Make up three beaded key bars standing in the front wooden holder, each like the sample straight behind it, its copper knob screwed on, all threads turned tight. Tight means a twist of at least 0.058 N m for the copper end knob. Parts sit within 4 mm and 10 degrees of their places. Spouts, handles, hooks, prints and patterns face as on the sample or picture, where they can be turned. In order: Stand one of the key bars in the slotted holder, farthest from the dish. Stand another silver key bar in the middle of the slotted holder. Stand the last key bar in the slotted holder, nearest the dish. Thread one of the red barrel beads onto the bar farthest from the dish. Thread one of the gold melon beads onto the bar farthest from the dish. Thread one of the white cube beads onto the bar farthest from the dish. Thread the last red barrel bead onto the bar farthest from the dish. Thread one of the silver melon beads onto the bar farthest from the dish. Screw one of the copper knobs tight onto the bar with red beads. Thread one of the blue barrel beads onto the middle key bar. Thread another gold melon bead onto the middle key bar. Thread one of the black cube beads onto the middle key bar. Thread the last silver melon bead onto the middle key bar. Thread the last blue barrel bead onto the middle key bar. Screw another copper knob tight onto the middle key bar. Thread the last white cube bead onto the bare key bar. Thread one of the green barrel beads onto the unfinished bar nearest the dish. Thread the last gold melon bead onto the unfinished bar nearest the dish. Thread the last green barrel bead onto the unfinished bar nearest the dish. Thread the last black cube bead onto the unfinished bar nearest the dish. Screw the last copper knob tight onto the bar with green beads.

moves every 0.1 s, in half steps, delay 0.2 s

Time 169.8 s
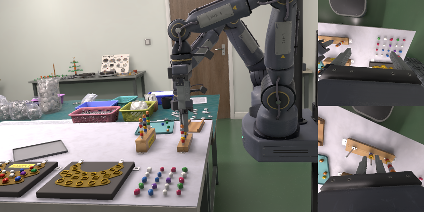C512 R518592575500600500526500403022e570487611 L517556518500600500481500402110e591474507

R452468577
R443480590
R442492594
R443500592
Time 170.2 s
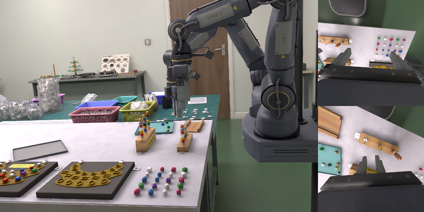C512 R511581585500600500526500403021e571484619 L517556518500600500481500402110e591474507

R443516590
R447536585
R448552583
R449560581
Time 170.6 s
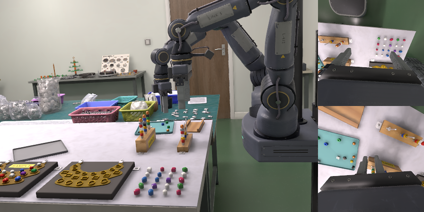C512 R498581604500600500526500403019e565488627 L517556518500600500481500402110e591474507

R452560577
R455558573
R462548564502498501500
R473532545
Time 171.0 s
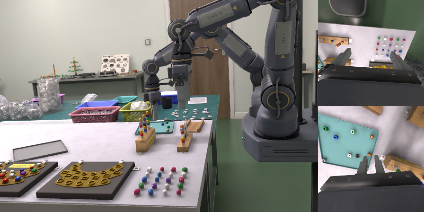C512 R487593621501600500526500403019e554497634 L517556518500600500481500402110e591474507

R486516522
hold
hold
hold
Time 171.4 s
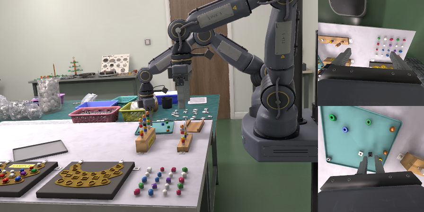C512 R480601631501600500527500404019e548505638 L517556518500600500481500402110e592474507

hold
R502504501
R502510501500502500500
R502518501500504500500
R502524501499504502500
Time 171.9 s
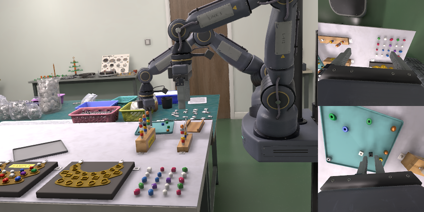C512 R480602631500600500527500404019e548505638 L517556518500600500481500402110e592474507

R503522502
R504514501500502500500
R502506501500502500500
R500500500
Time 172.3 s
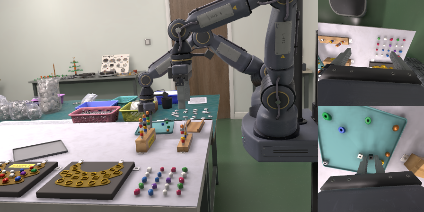C512 R480606631500600500525500403019e547507638 L517556518500600500481500402110e592474507

hold
R503498500500500500481
hold
hold
hold
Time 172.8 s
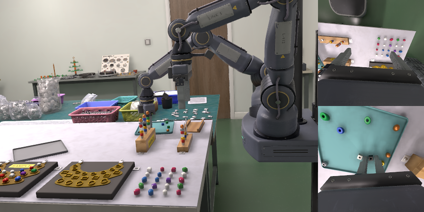C512 R480607631500600500524500403019e546507637 L517556518500600500481500402110e592474507

hold
hold
R502496501
R502486501
R503472500
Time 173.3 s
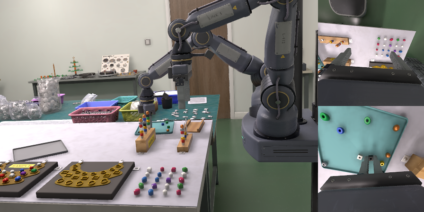C512 R480607631500600500524500403012e546507637 L517556518500600500481500402110e592474507

R509458491500502500500
R518452478500504500500
R529452457500508500500e527462473
R542454439500512500500e534458463
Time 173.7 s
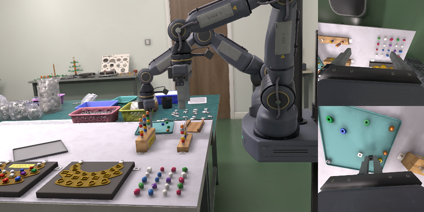C512 R481601630500600500523500403012e548504637 L517556518500600500481500402110e592474507

R549452429500514500500
R552450424498516499500
R552452424498516499500
R552458424500514500500
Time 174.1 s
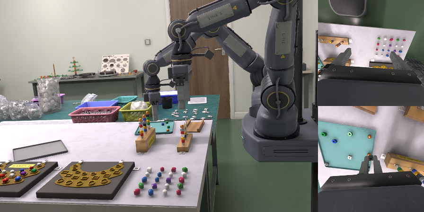C512 R490591616500600500514500401012e556495631 L517556518500600500481500402110e592474507

R554468421500514500500
R557478418500516500500
R559488414500518500500
R556496415498518499500
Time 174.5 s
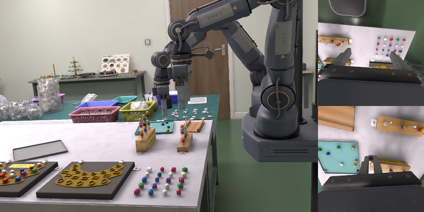C512 R501583599500600500503500400012e565488623 L517556518500600500481500402110e591474507

R554498418498516499500
R550500427500514500500
R541500443500510500500
R527500465500506500500
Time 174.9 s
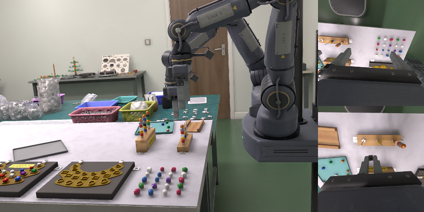C512 R512582582500600500490500401012e572485614 L517556518500600500481500402110e591474507

R513498485498504499500
hold
hold
hold
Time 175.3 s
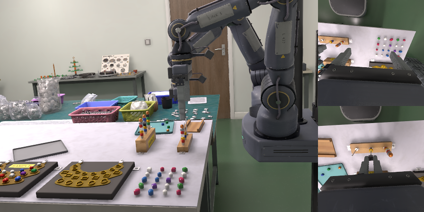C512 R517582575500600500485500401012e575484610 L517556518500600500481500402110e591474507

R502502501
R502508501
R502512501
R502514501
R503518502
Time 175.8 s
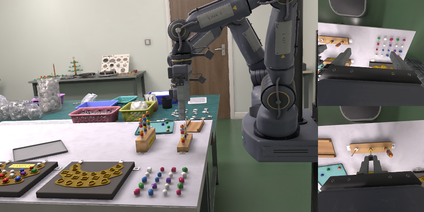C512 R517583575500600500485500401012e575485609 L517556518500600500481500402110e591474507

R503524502
R502532501
R503540500
R502534501
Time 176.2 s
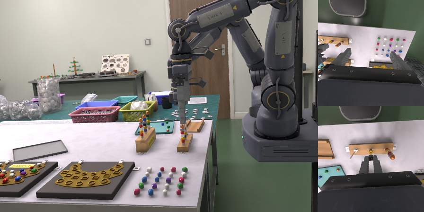C512 R517587575500600500485500401012e573486609 L517556518500600500481500402110e591474507

R503522502
R503510502
R502502501
hold
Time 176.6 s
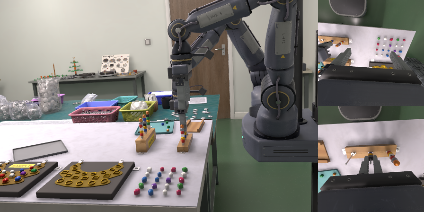C512 R517594575501600500485500401012e571488607 L517556518500600500481500402110e591474507

hold
R502498501500500500511
hold
hold
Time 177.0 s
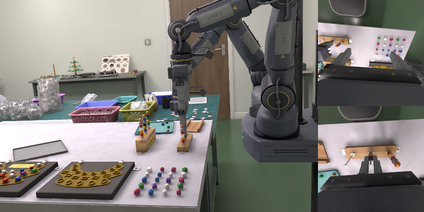C512 R517595575501600500485500401012e571489607 L517556518500600500481500402110e591474507

hold
R503496502
R503484502
R500466503
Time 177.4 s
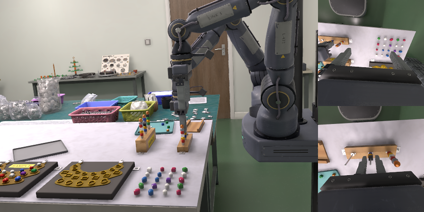C512 R517595575501600500485500401023e571489606 L517556518500600500481500402110e591474507

R496452512
R489446526
R476464554500498500500
R464484578500496500496
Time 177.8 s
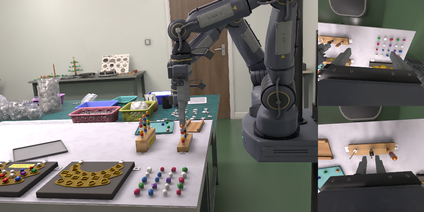C512 R516587576500600500485500401023e573486609 L517556518500600500481500402110e591474507

R455496593500496500500
R452500601500496500500
R452506604e474510540
R453514599502496501500
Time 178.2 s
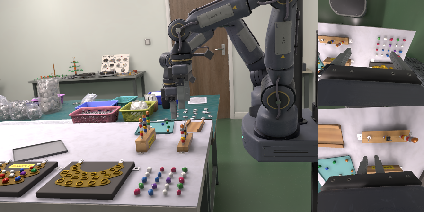C512 R507584593501600500488500401019e570485617 L517556518500600500481500402110e591474507

R450520600502496501500
R451524603500496500500
R452526604499496502500
R452526601
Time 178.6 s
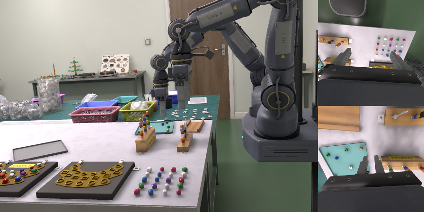C512 R496587614501600500490500400019e564488626 L517556518500600500481500402110e591474507

R453526599502496501500
R453526597
R452526601500496500500
R452526601
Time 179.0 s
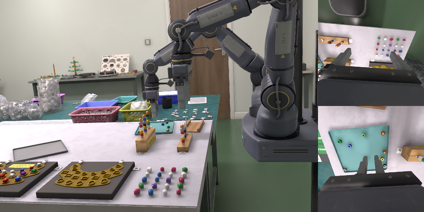C512 R486593635500600500493500400019e555496636 L517556518500600500481500402110e591474507

R454526595499496502500
R457524590
R468516568502498501500
R480510542
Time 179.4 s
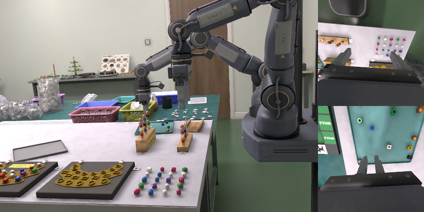C512 R475599656501600499496499400019e547508646 L517556518500600500481500402110e592474507

R492504519
hold
hold
hold
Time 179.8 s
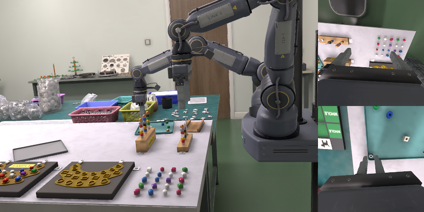C512 R471601664500600500496500400019e543516651 L517556518500600500481500402110e592474507

hold
R502502501
R502508501
R503516500
R503520500
R501516498
R501510498
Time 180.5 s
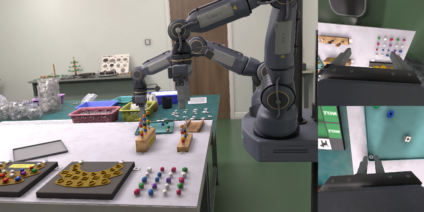C512 R471603664500600500496500400019e543516651 L517556518500600500481500402110e592474507

R502502494
R503500490
R502498487
R502498487
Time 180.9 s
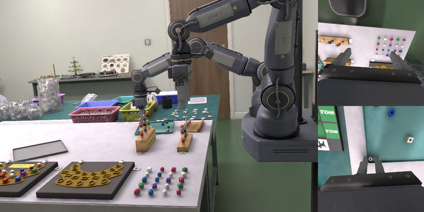C512 R471606664500600500496500400019e542518651 L517556518500600500481500402110e592474507

R502498487
R501498488
R500498490
R501500491
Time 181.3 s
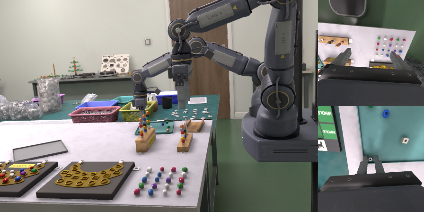C512 R471606661500600500496500400019e542517649 L517556518500600500481500402110e592474507

hold
R503504500
R502506504
R502506504
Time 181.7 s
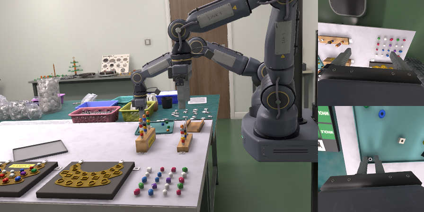C512 R471606659500600500496500400019e542517648 L517556518500600500481500402110e592474507

hold
R502500501
hold
hold
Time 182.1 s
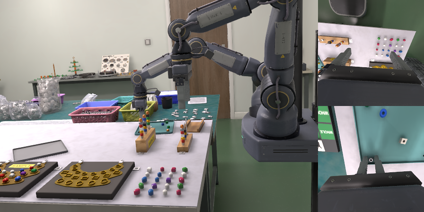C512 R471607659500600500496500400019e542517649 L517556518500600500481500402110e592474507

R503498500500500500481
hold
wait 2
R502496501
R502484501
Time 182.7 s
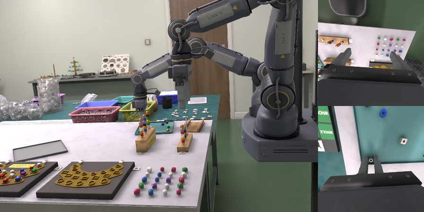C512 R471607659500600500496500400015e542518649 L517556518500600500481500402110e592474507

R504470498
R509460487500498500500
R518460471500496500500
R531464446500494500500
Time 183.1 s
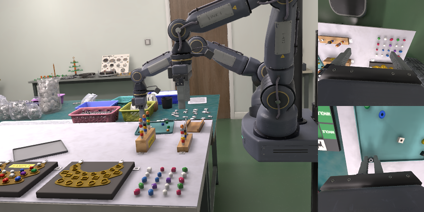C512 R471603659500600500497500400015e543516649 L517556518500600500481500402110e592474507

R544470426500492500500
R550472413500492500500
R552470407500492500500
R551470409498490499500
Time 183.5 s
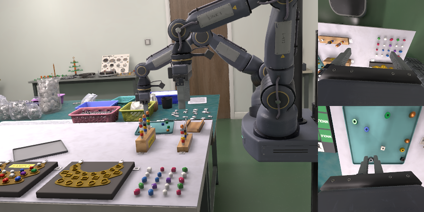C512 R478596646500600500501500400015e548506644 L517556518500600500481500402110e592474507

R553470410498490499500
R553470410500492500500
R553470405500492500500
R553470405500490500500e536470457
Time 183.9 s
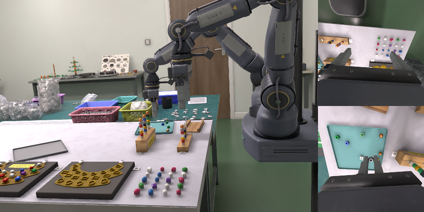C512 R489590627500600500508500400015e556495636 L517556518500600500481500402110e591474507

R553472410498490499500e535474458
R553476410498490499500
R553480410500492500500
R553486405500492500500
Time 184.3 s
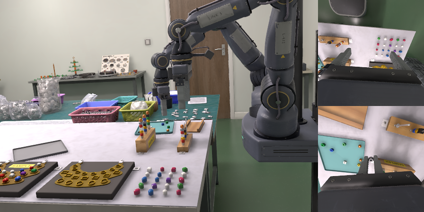C512 R500584607500600500515500401015e565488627 L517556518500600500481500402110e591474507

R553492405500490500500
R554498408498490499500
R548500419498492499500
R537500438500494500500
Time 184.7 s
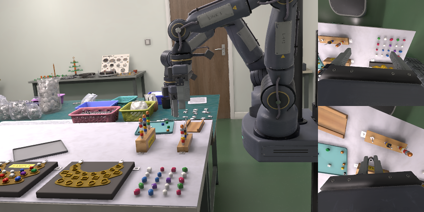C512 R511582586500600500522500402015e571484619 L517556518500600500481500402110e591474507

R524498460500496500500
R512498484
hold
hold
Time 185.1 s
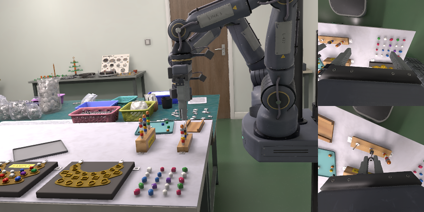C512 R518582575500600500526500403015e574484613 L517556518500600500481500402110e591474507

hold
R502502501
R502508501
R503514502
R503518502
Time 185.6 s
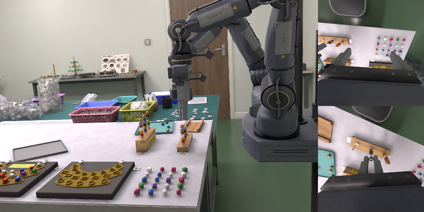C512 R518583575500600500526500403015e574484613 L517556518500600500481500402110e591474507

R503524502
R502532501
R502530501
R502524501
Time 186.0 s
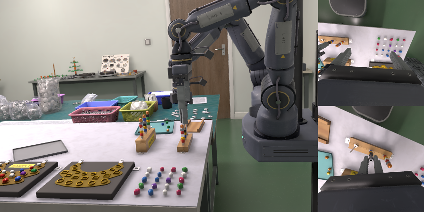C512 R518588575501600500526500403015e572485612 L517556518500600500481500402110e591474507

R503512502
hold
hold
R502498501
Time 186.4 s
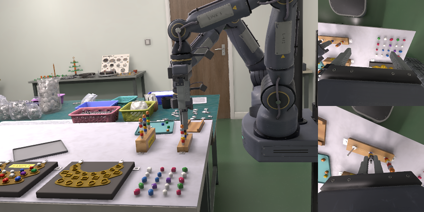C512 R518592575501600500526500403015e570487610 L517556518500600500481500402110e591474507

R502498501500500500510
R502498501500500500508
hold
hold
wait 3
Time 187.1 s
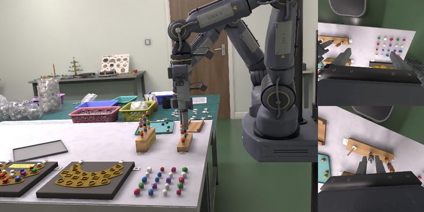C512 R518592575501600500526500403023e570487610 L517556518500600500481500402110e591474507

R502486501
R502472504
R499462512
R496460526499502502500
R487474552500504500500
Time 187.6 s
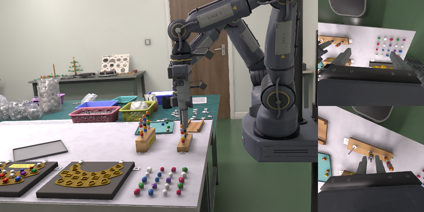C512 R518589575501600500526500403023e571486611 L517556518500600500481500402110e591474507

R481490578500506500500
R476502591500508500500
R474506597500508500500
R473512599500508500500
